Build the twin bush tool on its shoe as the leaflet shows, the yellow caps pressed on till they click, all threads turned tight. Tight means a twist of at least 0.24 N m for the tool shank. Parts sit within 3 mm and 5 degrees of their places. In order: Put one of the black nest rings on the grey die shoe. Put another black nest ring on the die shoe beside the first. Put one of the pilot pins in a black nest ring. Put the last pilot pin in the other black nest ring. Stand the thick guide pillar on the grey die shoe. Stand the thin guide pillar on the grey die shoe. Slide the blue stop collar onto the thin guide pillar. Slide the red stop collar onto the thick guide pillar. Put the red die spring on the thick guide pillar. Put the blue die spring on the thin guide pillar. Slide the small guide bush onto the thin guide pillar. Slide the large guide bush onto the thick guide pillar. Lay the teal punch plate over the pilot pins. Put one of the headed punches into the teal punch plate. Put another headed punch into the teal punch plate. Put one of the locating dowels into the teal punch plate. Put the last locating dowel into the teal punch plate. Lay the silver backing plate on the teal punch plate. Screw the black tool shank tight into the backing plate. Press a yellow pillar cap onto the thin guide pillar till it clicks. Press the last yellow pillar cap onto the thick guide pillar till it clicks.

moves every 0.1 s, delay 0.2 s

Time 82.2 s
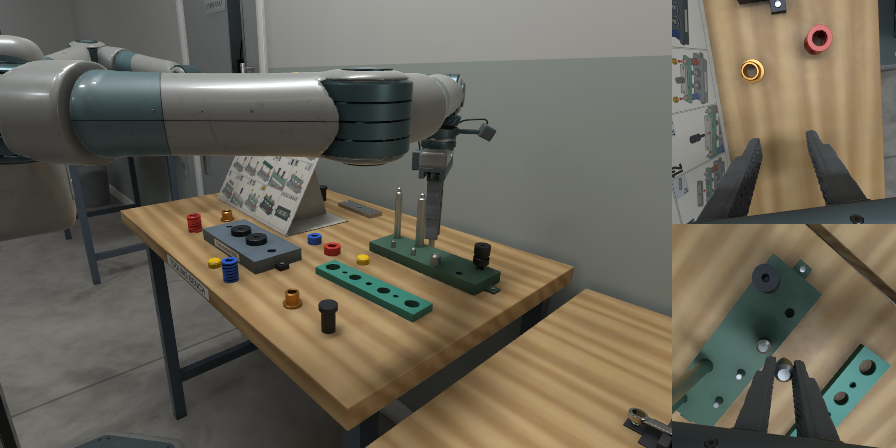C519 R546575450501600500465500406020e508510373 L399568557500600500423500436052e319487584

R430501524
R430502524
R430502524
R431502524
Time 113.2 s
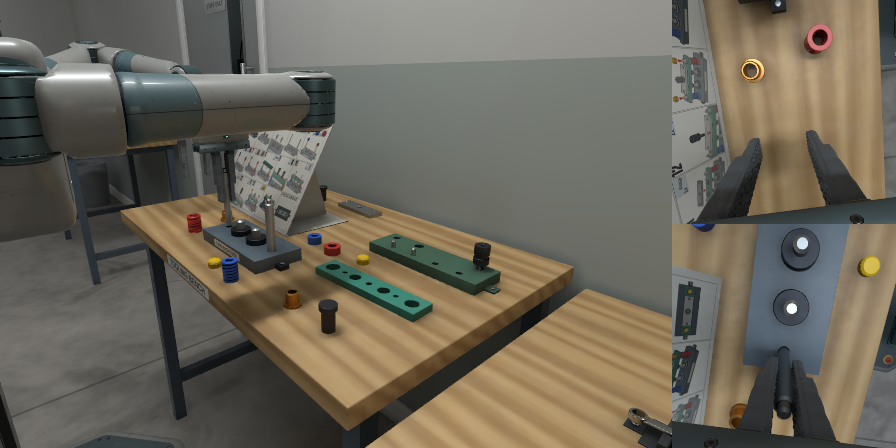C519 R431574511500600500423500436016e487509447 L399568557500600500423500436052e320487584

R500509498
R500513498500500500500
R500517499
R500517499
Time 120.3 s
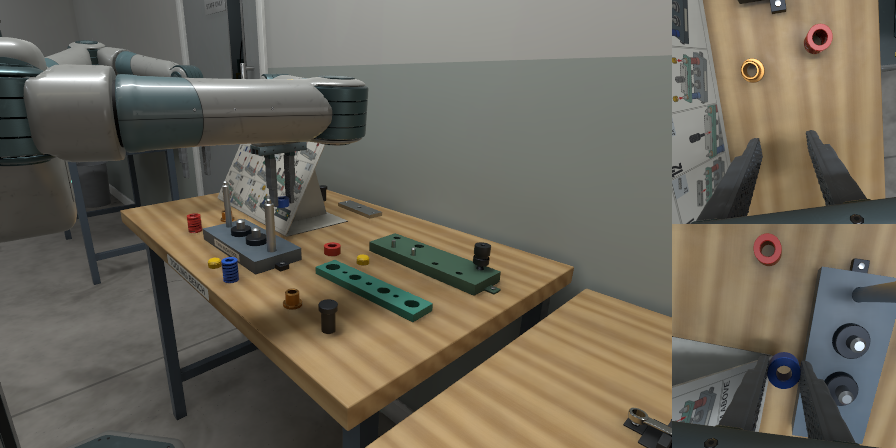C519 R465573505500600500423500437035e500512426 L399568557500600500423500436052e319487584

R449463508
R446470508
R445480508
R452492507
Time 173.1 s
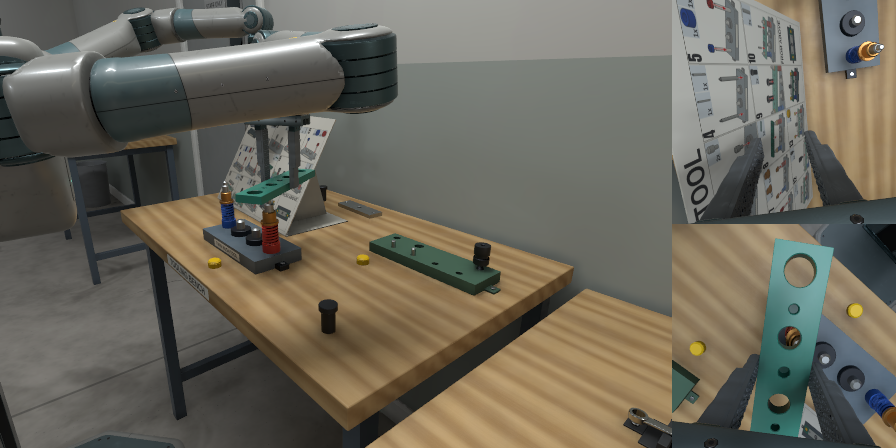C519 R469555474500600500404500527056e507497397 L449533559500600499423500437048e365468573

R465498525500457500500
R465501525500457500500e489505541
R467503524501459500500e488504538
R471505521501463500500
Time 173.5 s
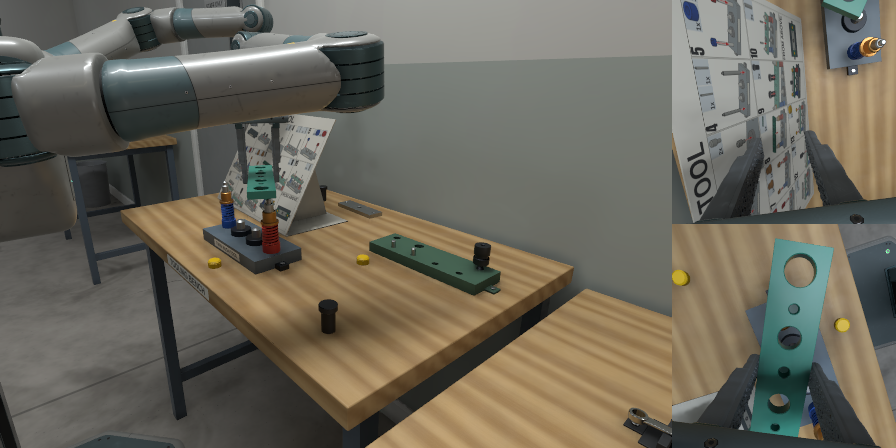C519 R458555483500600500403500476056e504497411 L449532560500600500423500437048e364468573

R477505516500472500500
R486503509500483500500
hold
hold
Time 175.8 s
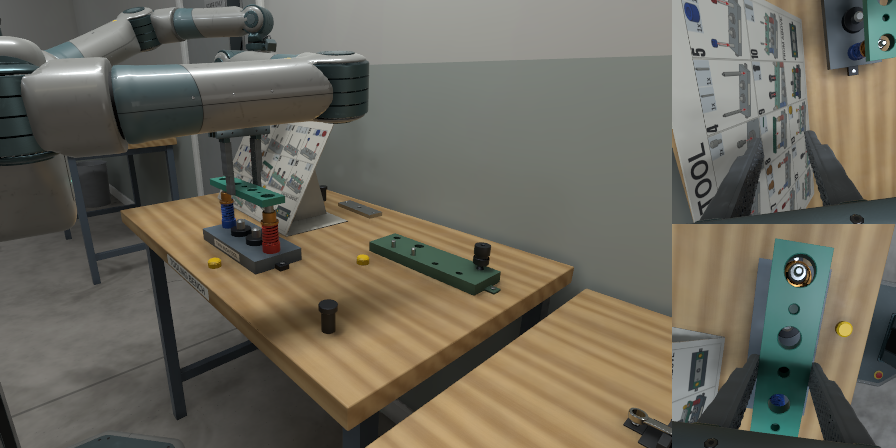C519 R447564491500600500423500436056e500503425 L449532560501600500423500437048e365468573

R499510498
R499510498
R499509499501500501500
R499511499
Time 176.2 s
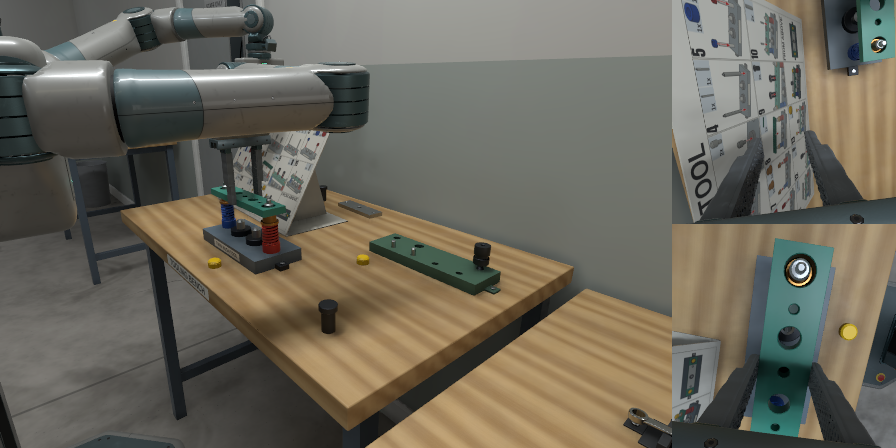C519 R447569490501600500423500436056e500507425 L449532559501600500423500437048e365468573

R499514498
R499517498
R499520498
R499522497
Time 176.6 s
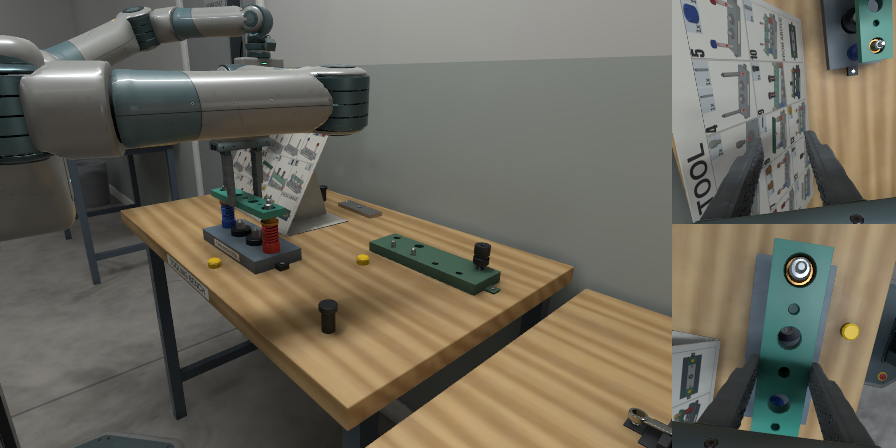C519 R447570490500600501423501436056e500508424 L449532559501600500423500437048e365468573

R499523497
hold
hold
R499514497
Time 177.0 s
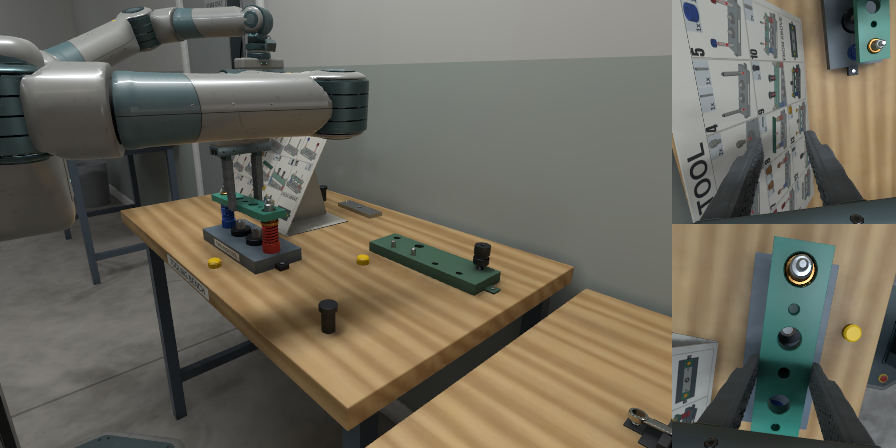C519 R447573490500600501423501436056e500509424 L449532559501600500423500437048e365468573

hold
L500499499
hold
R499510497
R499502498
R499500498499500500510
R499499499499500500508
hold
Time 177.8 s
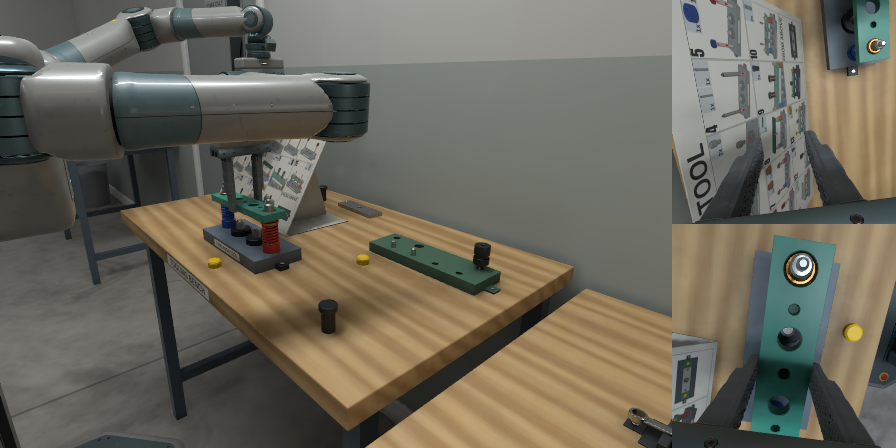C519 R447573490500600501423501436056e500510424 L449532559501600500423500437048e365468573

hold
R499495498
R500489498
R504484494
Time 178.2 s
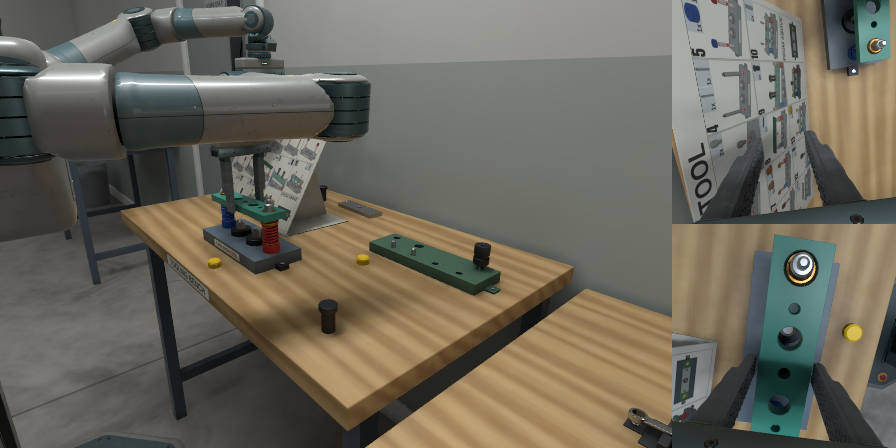C519 R447573491500600500423500436064e500510424 L449532559501600500423500437048e365468573

R511481485
R520484474
R528490464
R529496463
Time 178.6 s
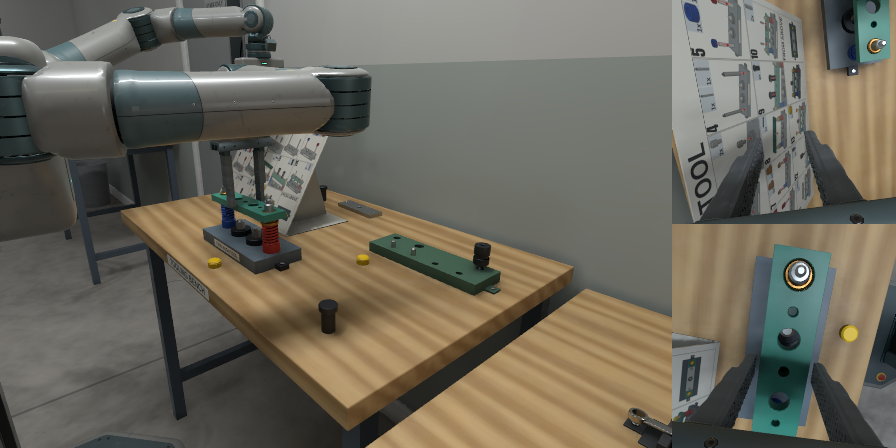C519 R448569489500600500423500436064e501507422 L449532560501600500423500437048e365468573

R524499469e511499460
R516500479
R508499489
hold
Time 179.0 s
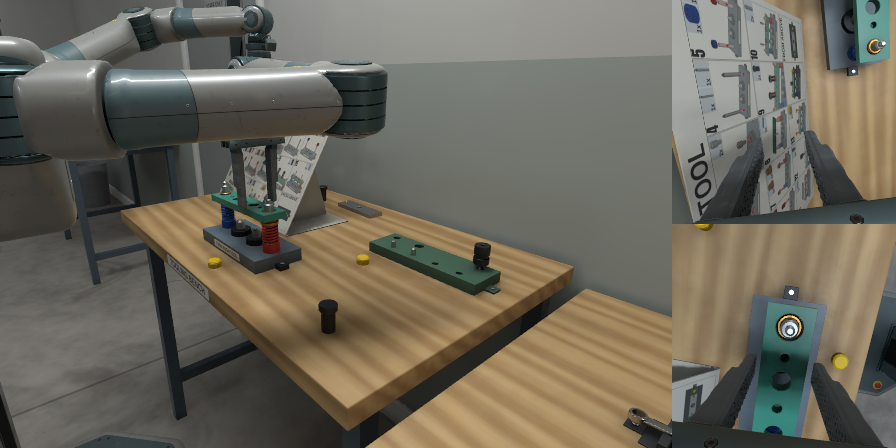C519 R458567478500600501423500436064e505507408 L449532559501600500423500437048e365468573

hold
R499500499500500500464
hold
hold
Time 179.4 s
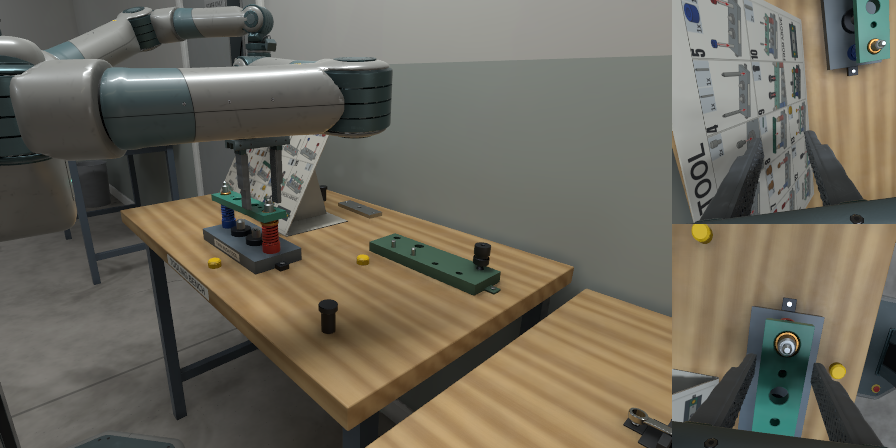C519 R460566475500600500423500436064e506506404 L449532559501600500423500437048e365468573

hold
R499501500
R499504500
R499508499
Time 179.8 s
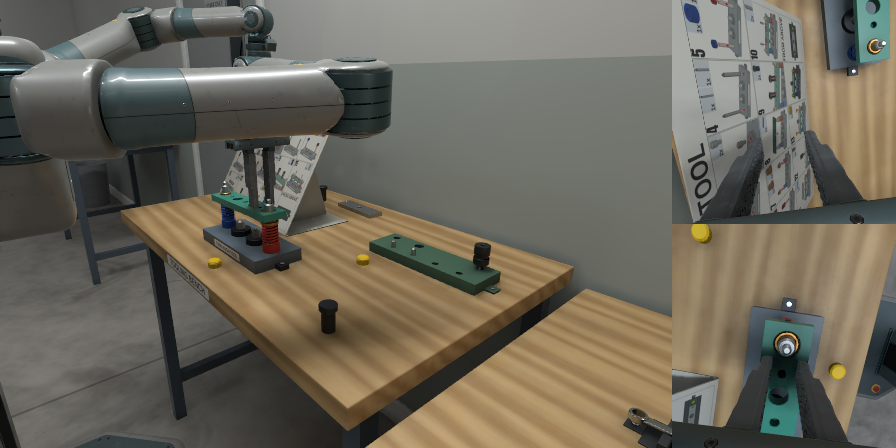C519 R460567475500600500423500436028e506506404 L449532559500600500423500437048e365468573

R500511498
R500513497
R499517497
R499521496
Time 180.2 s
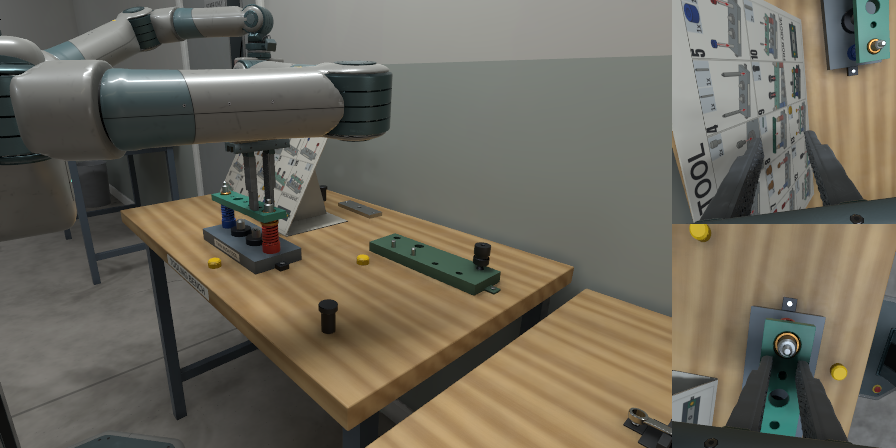C519 R460568475500600501423500436028e506507404 L449532559501600500423500437048e365468573

R499522496
R499522496
hold
hold
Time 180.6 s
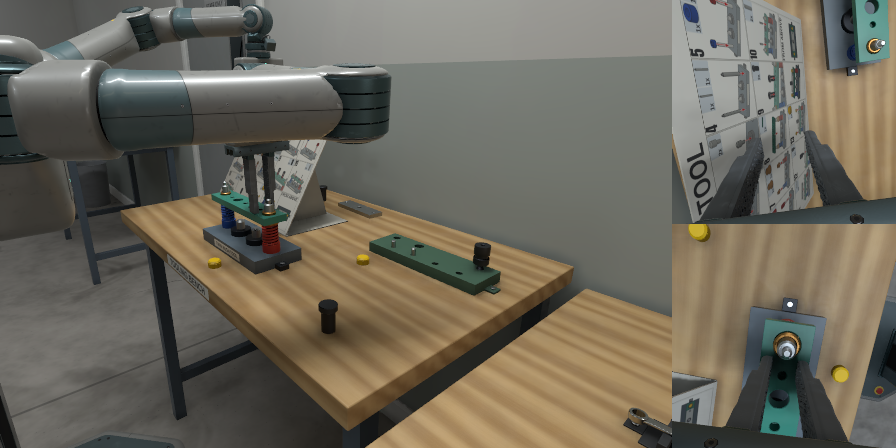C519 R460570475501600501423501436028e506508404 L449532559501600500423500437048e365468573

hold
R499511497
R499500498
R499488498
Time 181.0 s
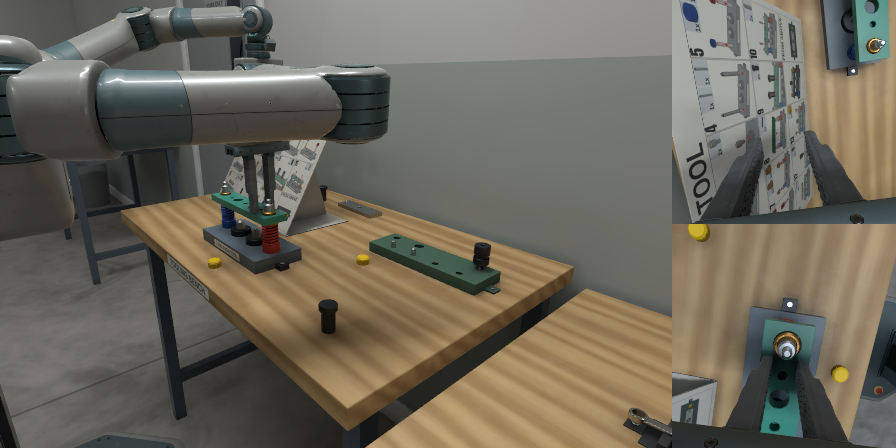C519 R460570475500600501423501437028e506508404 L449532559501600500423500437048e365468573

R500476496
R505463485
R512460471
R521474455
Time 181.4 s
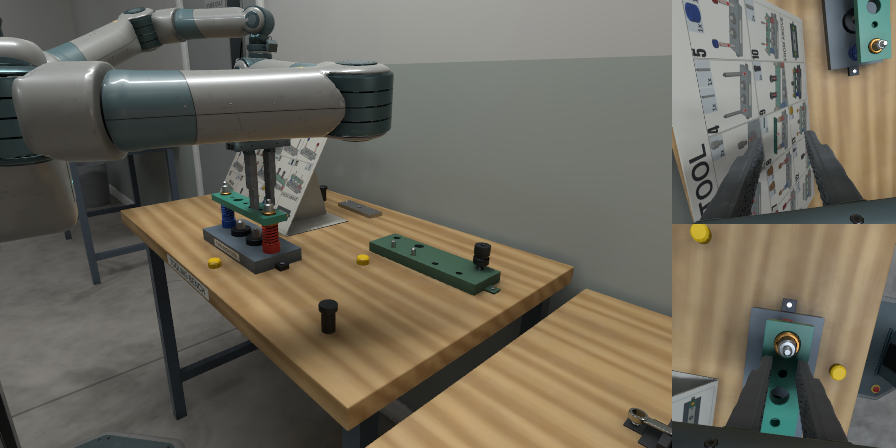C519 R460566475500600500423500436028e506507404 L450532560500600500423500437048e365468573

R528492445e505498435
R531510439499500500500
R531519438499500500520
R530523439
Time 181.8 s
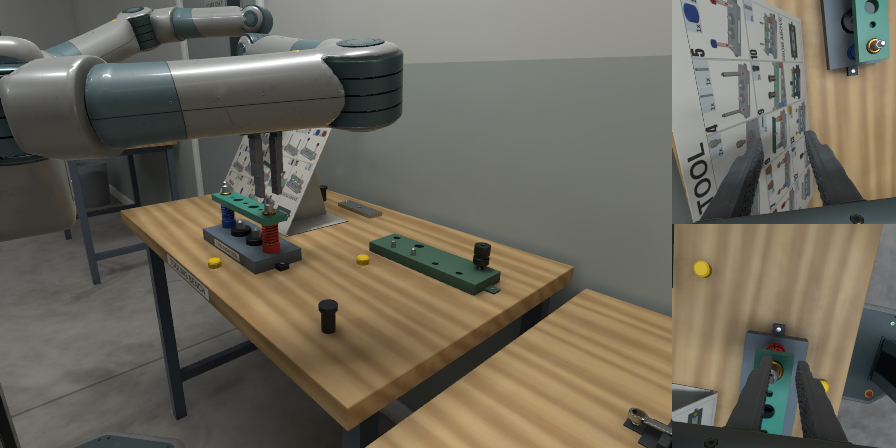C519 R467558460500600501423500436028e508502390 L449532559501600500423500437048e365468573

R529524440
R529523440
R530523440e480511427
R530523440
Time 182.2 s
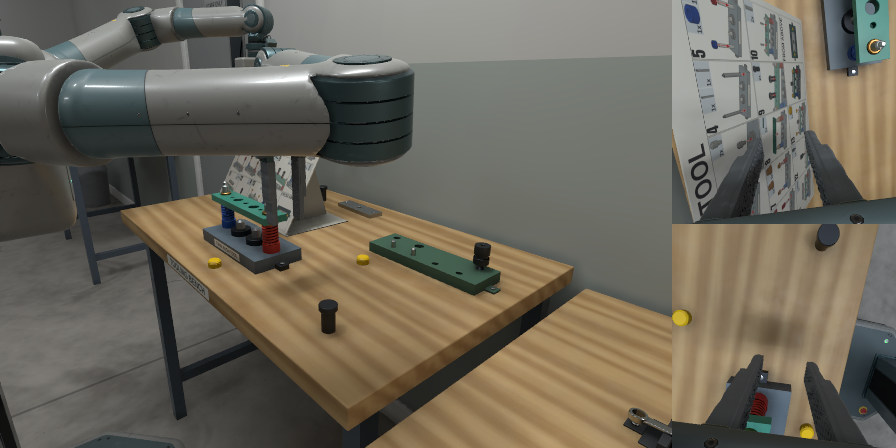C519 R478566440500600501423500436048e507507363 L449532559501600500423500437048e365468573

R530523440
R529523441
R529523442
R524519450
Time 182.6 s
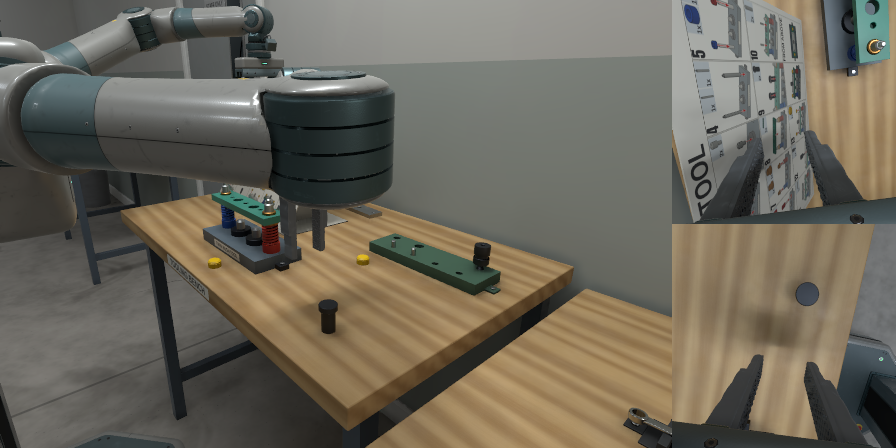C519 R488574420499600500423500436048e499511338 L449532559501600500423500437048e365468573

R519514462
R510508478
hold
hold
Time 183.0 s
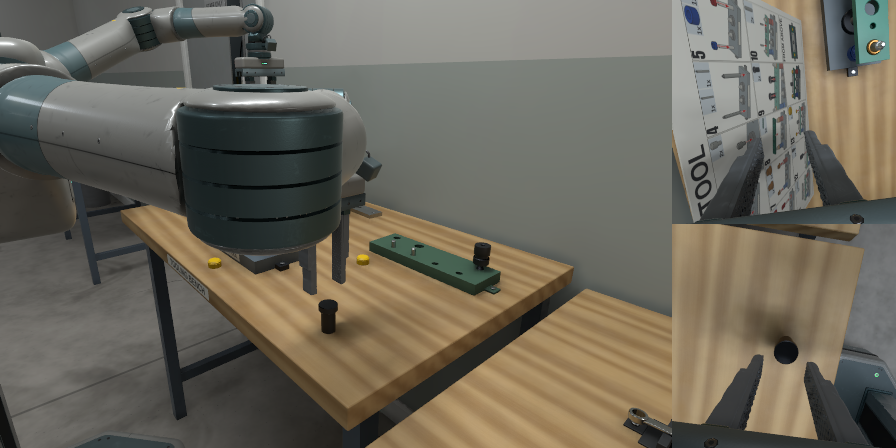C519 R497580403499600500423500436048e488513320 L449532559500600500423500437048e365468573

R499499500
hold
hold
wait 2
R498499502
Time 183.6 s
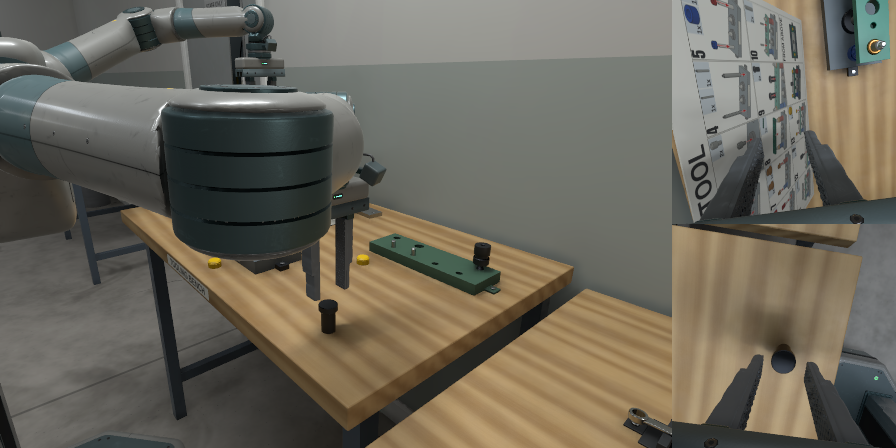C519 R497581402500600500423500436048e486513318 L449532559500600500423500437048e365468573

hold
hold
hold
hold
R499503500
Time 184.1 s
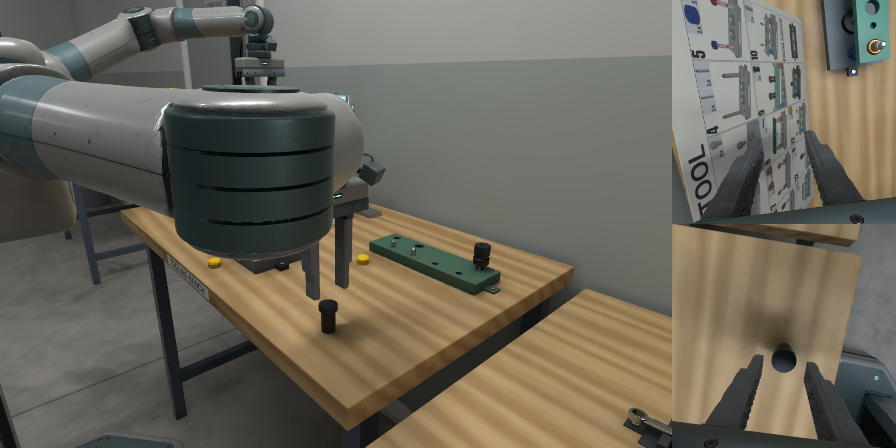C519 R497581403500600500423500436048e486513318 L449532559500600500423500437048e365468573

R499507500
R499513500
R499516500
R499516500
R499513500
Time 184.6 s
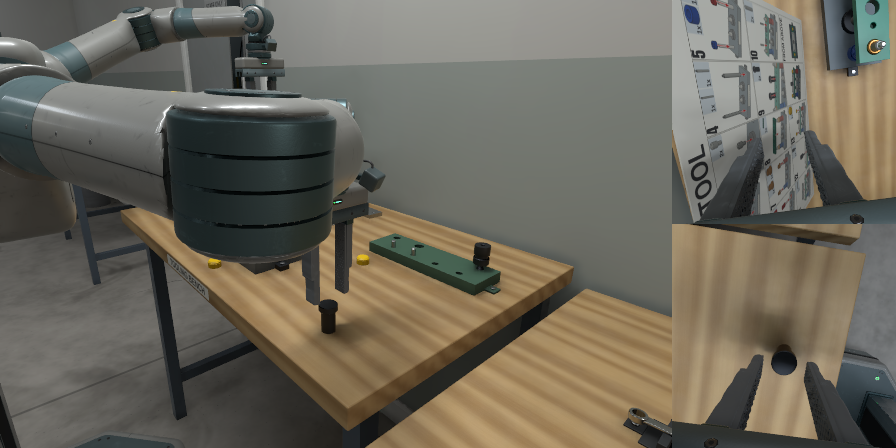C519 R497584402500600500423500436048e487514318 L449532559500600500423500437048e365468573

R499507500
hold
hold
R498499500500500500460
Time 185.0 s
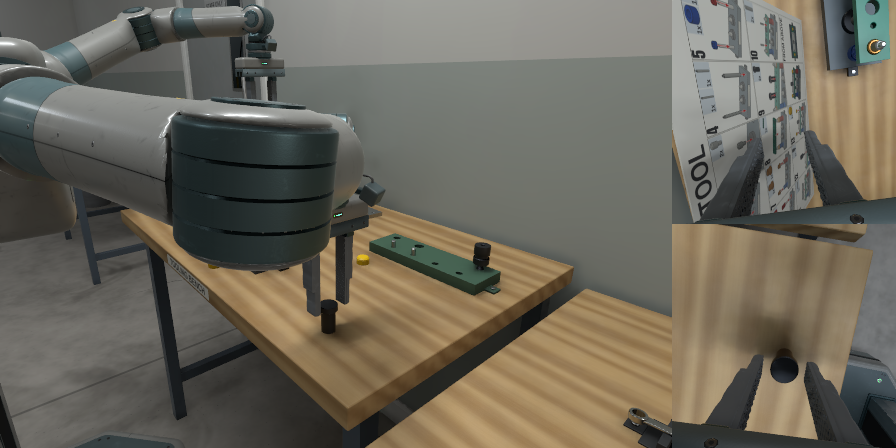C519 R497588402500600500423500436048e487515318 L449532559500600500423500437048e365468573

R499499500500500500460
R499499500500500500464
hold
hold
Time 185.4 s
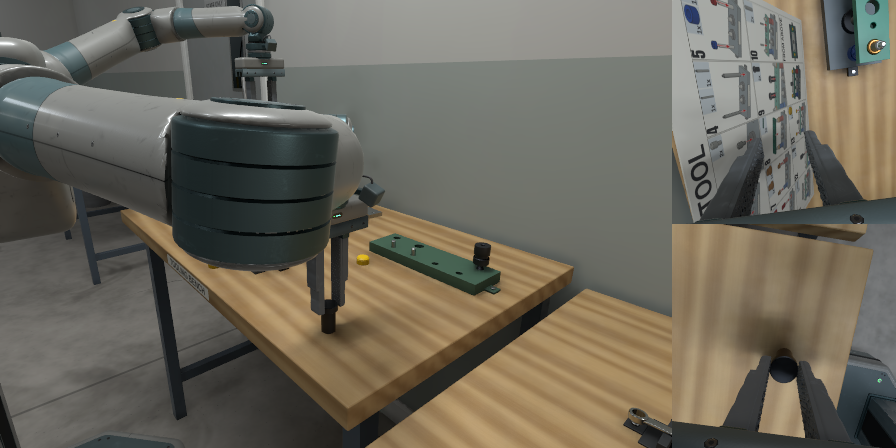C519 R497588402500600500423500436031e487515318 L449532559500600500423500437048e365468573

hold
R497488503
R494477509e507492508
R486467524
R478462539
R472462550
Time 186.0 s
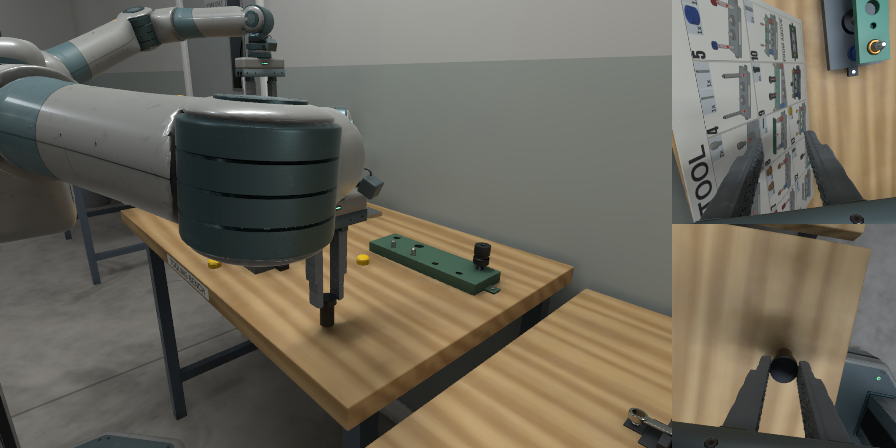C519 R496584404500600500423500436031e487514319 L450532559500600500423500437048e365468573

R469462555
R469463556
R468464555e528484569 Le501501500
R468464555e524479572
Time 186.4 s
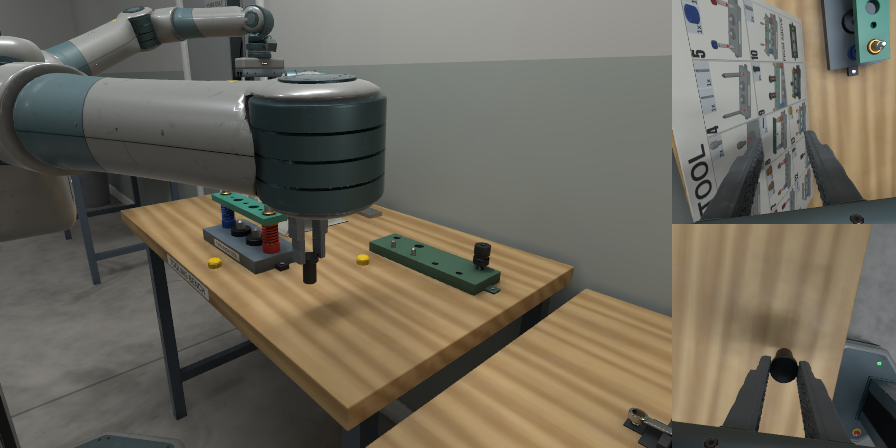C519 R488572420500600500423500436031e496512334 L449532559500600500423500437048e365468573

R468464555
R469464555
R469464555
R469464555
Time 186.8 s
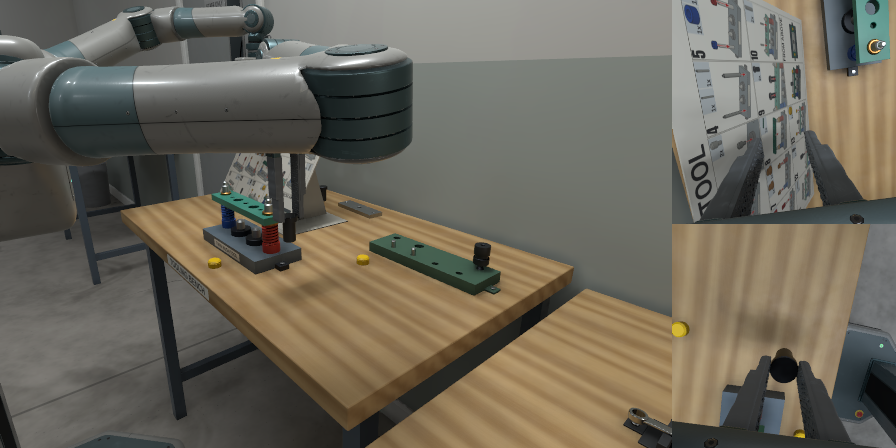C519 R477560439500600500423500436031e505505357 L449532559500600500423500437048e365468573

R468466556e500474573
R467473557e495477574
R467484559e492483572
R467503557e490497569
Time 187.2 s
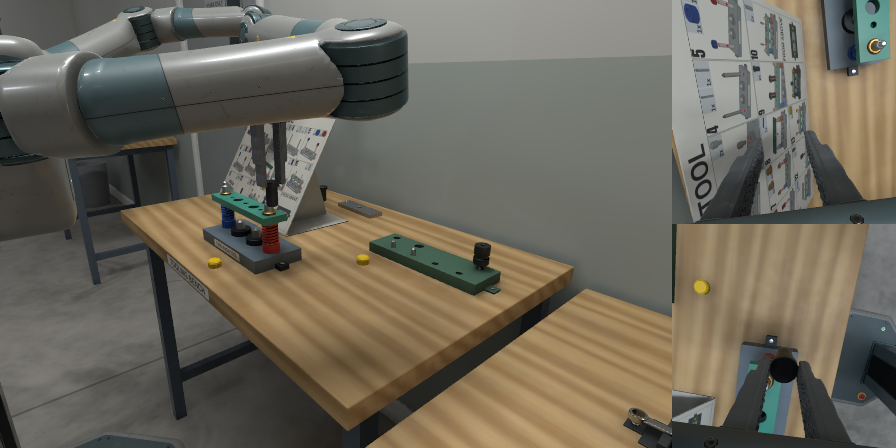C519 R467549458500600499423499436031e508497382 L449532559500600500423500437048e365468573

R470520553e490508561
R476528542
R483527530
R491518516
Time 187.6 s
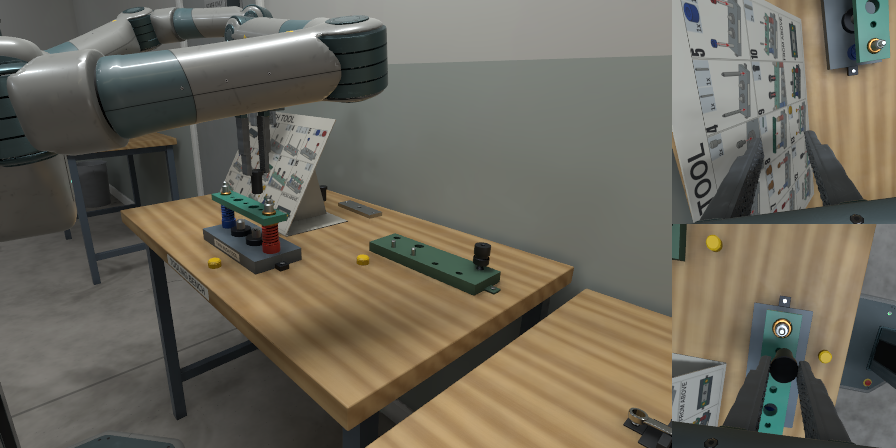C519 R457550477500600499423499436031e505493406 L449532559500600500423500437048e365468573

hold
hold
R499499498
hold
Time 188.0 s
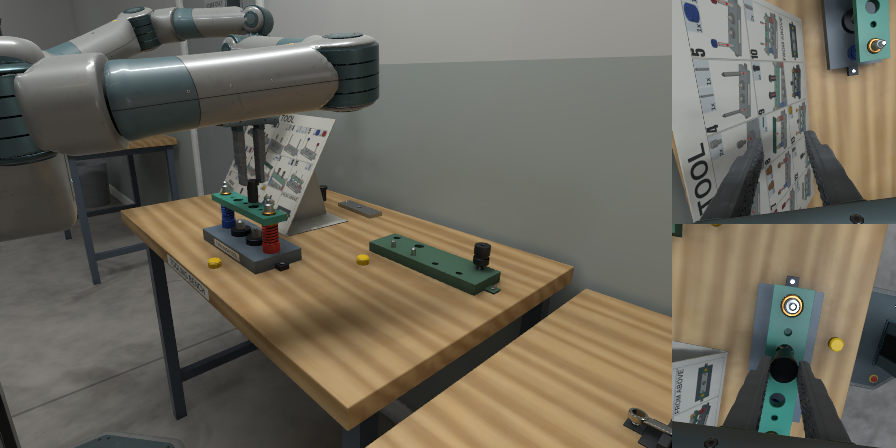C519 R453556484500600500423500436031e503498415 L449532559500600500423500437048e365468573

hold
R500501498
R500504498
R500507498
R500509498
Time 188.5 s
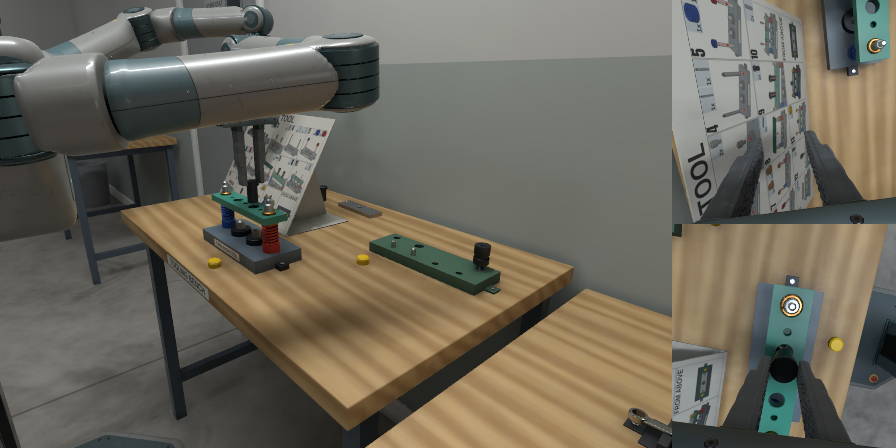C519 R453556483500600500423500436031e503498415 L449532559501600500423500437048e365468573

R500513498
R500517499
R499521499
R499522499
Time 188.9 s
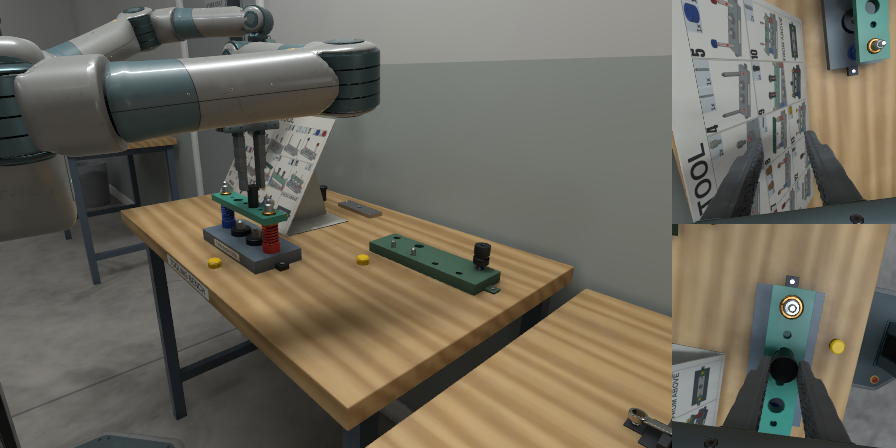C519 R454560483500600500423500436031e503500415 L449532559501600500423500437048e365468573

R499519499
R499513499
hold
hold
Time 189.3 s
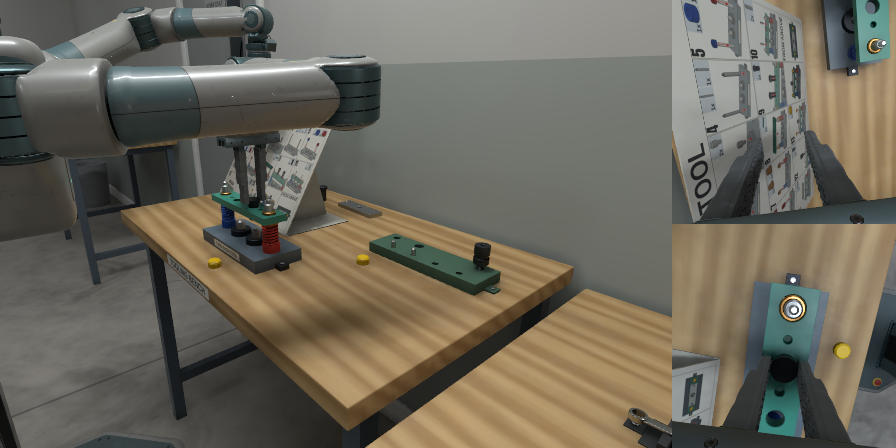C519 R454567483500600500423500436031e503505415 L449532559500600500423500437048e365468573

hold
R499500499500500500513 L504492504
L509483511
L517470520
